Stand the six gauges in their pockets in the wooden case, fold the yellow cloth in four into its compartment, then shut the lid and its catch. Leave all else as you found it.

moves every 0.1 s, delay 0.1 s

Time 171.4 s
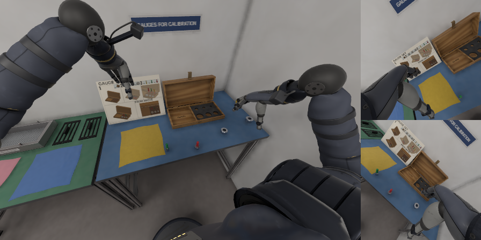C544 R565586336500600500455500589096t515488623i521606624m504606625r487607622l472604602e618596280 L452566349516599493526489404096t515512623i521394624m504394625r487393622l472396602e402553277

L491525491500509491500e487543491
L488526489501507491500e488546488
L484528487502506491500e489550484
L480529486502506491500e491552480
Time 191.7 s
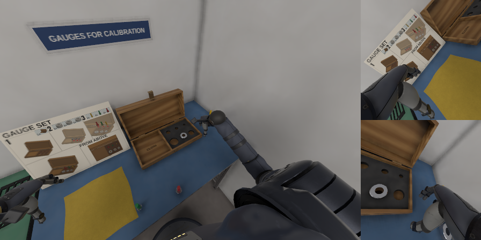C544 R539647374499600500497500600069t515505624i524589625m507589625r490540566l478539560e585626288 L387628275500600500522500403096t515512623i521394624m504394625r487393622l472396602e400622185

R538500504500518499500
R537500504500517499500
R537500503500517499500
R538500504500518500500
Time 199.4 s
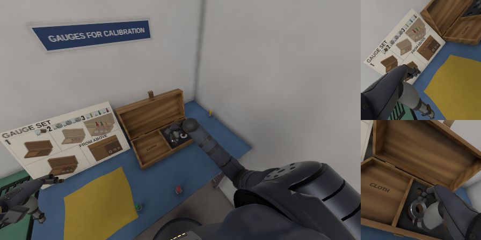C544 R490652361483598493459499591045t513516624i523576625m507576625r490543556l478542551e565632291 L387628275500600500522500403096t515512623i521394624m504394625r487393622l472396602e400622185

hold
hold
R499500499501500498500
R499501498502500496500
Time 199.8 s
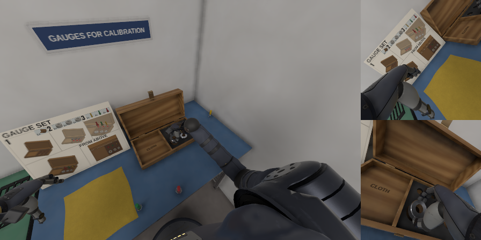C544 R490652361483598493459499591045t513516624i523576625m507576625r490543556l478542551e566632292 L387628275500600500522500403096t515512623i521394624m504394625r487393622l472396602e400622185

R498501498503500496500
R498502498502500496500
R499503499501500497500
R500505500t503518497
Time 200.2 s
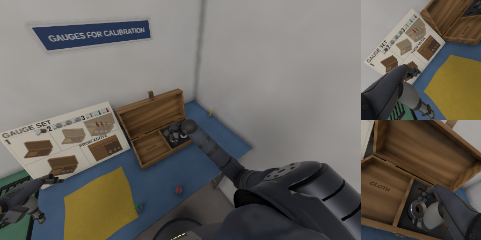C544 R490653360489599497459499591045t514516624i523576625m507576625r490543556l478542551e564632292 L387628275500600500522500403096t515512623i521394624m504394625r487393622l472396602e400622185

R500506500
R500506499
R500507499
R500506500
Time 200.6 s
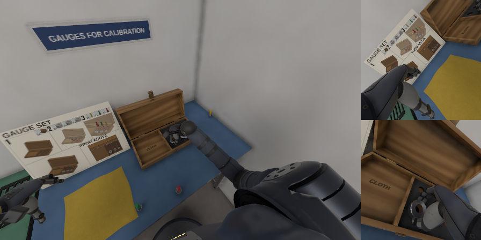C544 R490656360489599497459499591045t515515624i523576625m507576625r490543556l478542551e564633291 L387628276500600500522500403096t515512623i521394624m504394625r487393622l472396602e400622185

hold
hold
R500501500
hold
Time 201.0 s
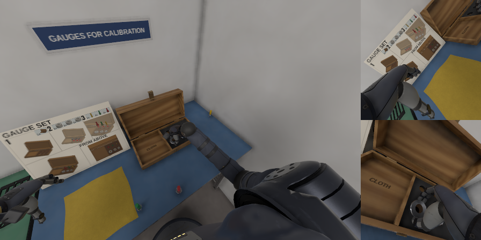C544 R490657360489599497459498591045t515515624i523576625m507576625r490543556l478542551e565633291 L387628275500600500522500403096t515512623i521394624m504394625r487393622l472396602e400622185

R500502500t500514498i499495499m500493498 L501498502
Rt500505500i500498500m500498500 L504490512500498499500
R500499500t500499500i500501500m500501500 L507481524500495497500
R500488500t500498500i500502500m500502500 L510474535499494496500
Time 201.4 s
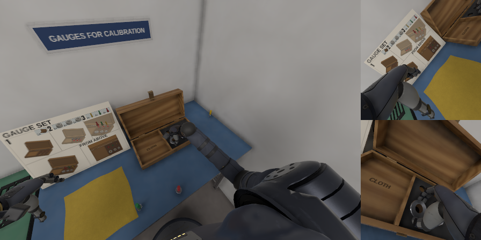C544 R490657361489599497459498591047t515515625i523577625m506576625r490543556l478542551e564633291 L388625279501600500525500403096t515512623i521394624m504394625r487393622l472396602e397622193

R501473501i500501500m500501500 L513469541499493495500
R506463504t500498500i500503500m500503500r500500501l500500501 L514467542500493495500e478481557
R514462507500500499500t500498500i500504500m500504500r500498503l501498503 L515467541500493495500e473469549
R529473514501499498500r500497504l501497504 L514467540500492496500e473462545
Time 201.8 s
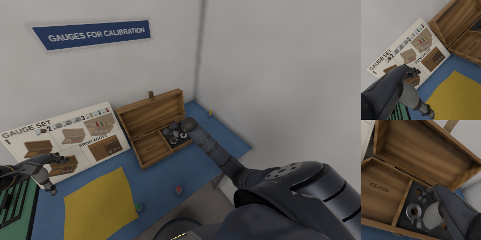C544 R491645361489599497459498591051t515513625i523579625m507579625r490543557l478542552e565630296 L394612296508600499534497406096t515512623i521394624m504394625r487393622l472396602e387614216

R541486520501498498500r500497504l501499504 L513467541500492496500e479461545
R548494524500498497500r500499506l500500502 L514467543500492495500e484460544
R549494524500499497500l500500502 L515469544500492495500e491461544
R548494524501499497500l500500502 L513473545501492494500e502470545
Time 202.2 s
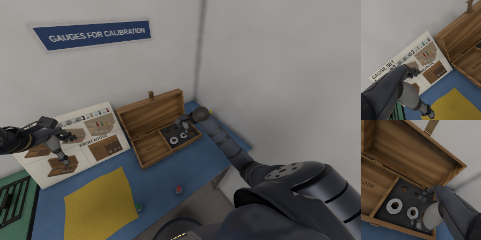C544 R506639369493600498457499590055t515512625i523582625m507581625r490540562l478540556e574626299 L399600311514599499543493410096t515512623i521394624m504394625r487393622l472396602e381601231

R548494523501499497500r500500502 L512476546501491494500e508474544
R548494523501499497500l500500502 L513480548501491494500e512475542
R546494523501499497500r500500501 L513483550501490494500e517478541
R540495520501499497500l501500501 L512489551501490494500
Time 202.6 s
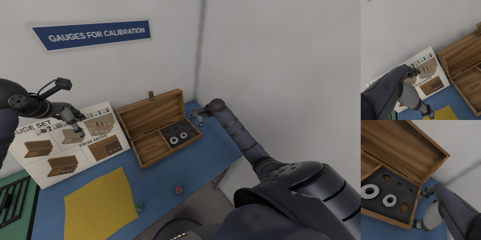C544 R529637380498600499456500590055t515512625i523582625m507581625r490540566l478540558e587618300 L406589334523597502555488417096t515512623i521394624m504394625r487393622l472396602e385586255

R531496515501499498500l501500501 L512493552502490494500
R517497508l501499501 L511496552502490493500
L511498552502490493500
R500500500 L510499552502489493500
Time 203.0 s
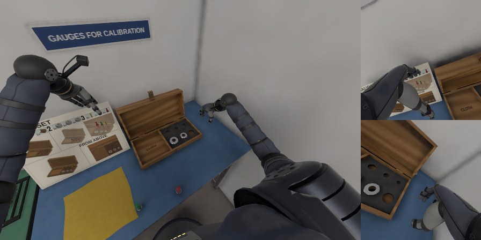C544 R540635385500600500454500589055t515512625i523582625m507581625r490540566l479540559e591615301 L410586353531595506564484425096t515512623i521394624m504394625r487393622l472396602e393580266

L510500551502489494500
L509500544502491495500
L508500534502493496500
L504500519
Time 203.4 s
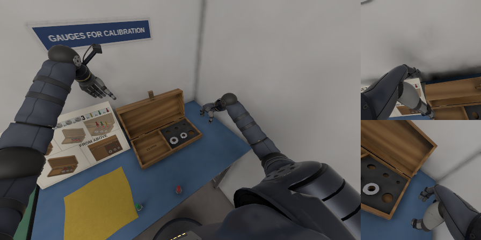C544 R540635385500600500454500589055t515512625i523582625m507581625r490540566l479539560e591615301 L415585376539591513574478436096t515512623i521394624m504394625r487393622l472396602e410568281

hold
hold
hold
hold
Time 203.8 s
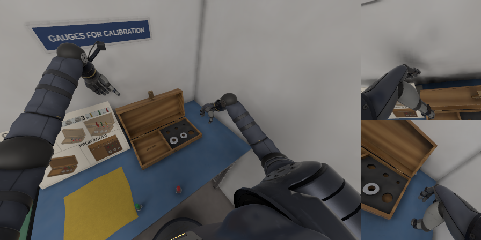C544 R540635386500600500454500589055t515512625i523582625m507581625r490540566l479539560e591615301 L416585380540591515575478437096t515512623i521394624m504394625r487393622l472396602e412567282

hold
L501500500
hold
hold
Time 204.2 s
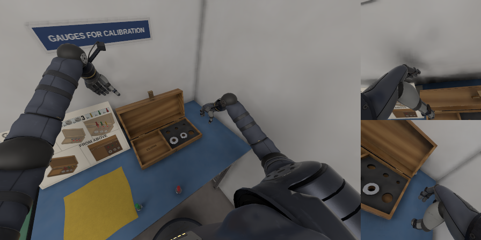C544 R540635385500600500454500589055t515512625i523582625m507581625r490540566l479539560e591615301 L416585380540591515575478437096t515512623i521394624m504394625r487393622l472396602e412567282

R500497505500505500500t500501500 L505502501500502504500
R501495511500510500500 L511503502501505508500
R502492515500513500500 L517504503501507512500
R502491517500516500500 L519505503501508515500
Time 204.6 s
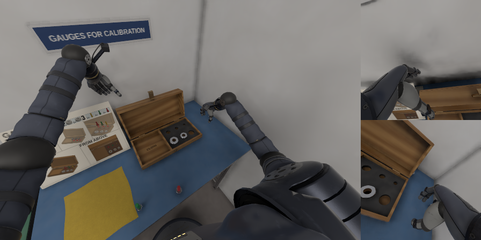C544 R540634389500600500463500593054t515512625i523582625m507581625r490540566l479539560e588615304 L418586380533593514573484434096t515512623i521394624m504394625r487393622l472396602e413569283

R502490519500517500500 L521505503501509516500
R502490520500518499500 L520506503502509516500
R502490520500518499500 L520507503502509516500e505503502
R502490520501518500500 L520510502501509516500e502499501
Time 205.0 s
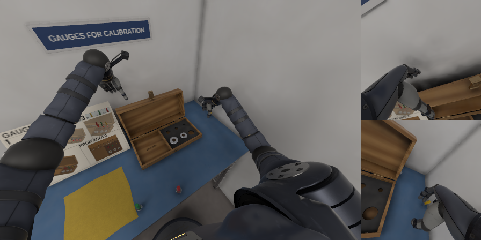C544 R541630397500600500488500599054t515512625i523582625m507581625r490540566l479539560e581614311 L426589382512598513566502425096t515512623i521394624m504394625r487393622l472396602e416571284

R502490519501517500500 L520516502500509515500e501497501
R502490519500517500500 L518525501499508513500e501500500
R502490519500517500500 L511533501498505506500e502506500
R501491518500517499500 L505538499497502500500e502513499
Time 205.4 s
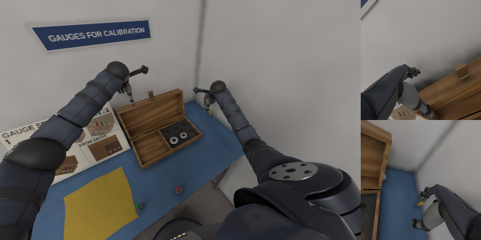C544 R542626404499600500511500599054t515512625i523582625m507581625r490540566l479539560e575612316 L433595383494599513555514418096t515512623i521394624m504394625r487393622l472396602e417570284

R501493514500514499500 L502539496496500498500
R500494511501510500500 L503536492497500498500
R501496506501505500500 L509525484
L515513476
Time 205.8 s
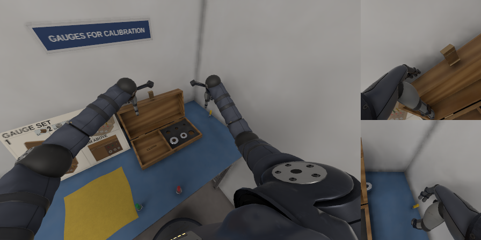C544 R543623411500600500531500595054t515512625i523582625m507581625r490540566l479539560e569608321 L435612381495600508554510416096t515512623i521394624m504394625r487393622l472396602e418577282

L519505470
L522504467i500509504e489510492
L522509466i500513506r500504501e491509493
L521516467496500499500i500516506m500504501r500505502
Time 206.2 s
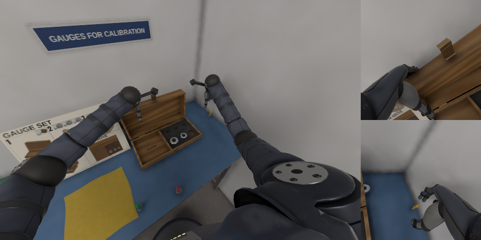C544 R543622411500600500532500595054t515512625i523582625m507581625r490540566l479539560e568608322 L441611371494599512554513417096t515512623i521384620m504391625r487389620l472396602e412582279

L519518470501500502500i500514505r500502501
L518516472507500505500m500501500
L517518472512500508500i501500500m500499500r500499500
L516519474514500509500i500498499m500499500
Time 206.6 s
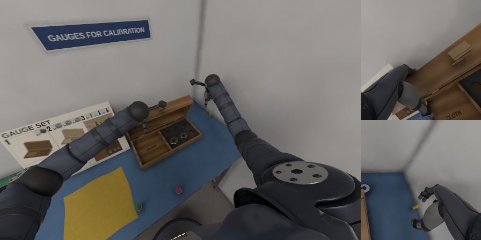C544 R543623411500600500532500595054t515512625i523582625m507581625r490540566l479539560e568608322 L451619356489598517553521418096t515512623i521402627m504394625r487394622l472395602e409591273

L515520477515500510500i500496499
L514521479515500510500i500494498
L513522480515500510500i500493498
L513522481515500510500i500494498
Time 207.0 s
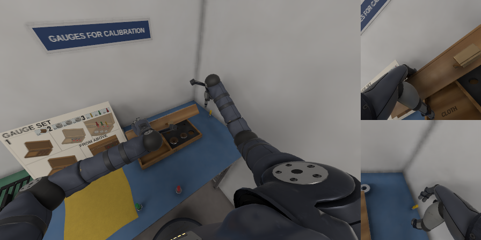C544 R543623411500600500532500595054t515512625i523582625m507581625r490540566l479539560e568608322 L456627347475589538548546425096t515512623i521399626m504393626r487393622l472395602e410599269

L511523482516500510500
L510524484515500509500
L508522488512500508500e512521490
L506516492509500506500e510521488
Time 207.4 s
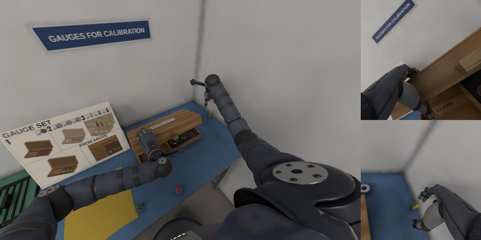C544 R543622411500600500532500595054t515512625i523582625m507581625r490540566l479539560e568608322 L460636342464575555541566437096t515513623i521395625m504393626r487393622l472395602e414606267

L503509495505500503500e506513491
L500503498502500501500
Lt500498501
hold
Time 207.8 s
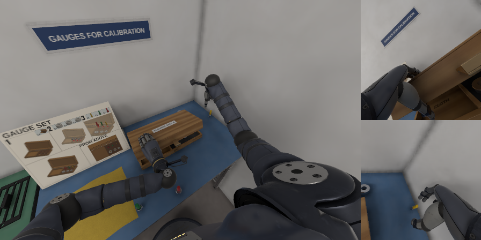C544 R543622411500600500532500595054t515512625i523582625m507581625r490540566l479539560e568608322 L462640339460568562537573443096t515514623i521395625m504393626r487393622l472395602e417611263

R498501501
R487503507500500501500 Lt500497501
R473506514501499503500 Lt500496502
R462509519502498505500
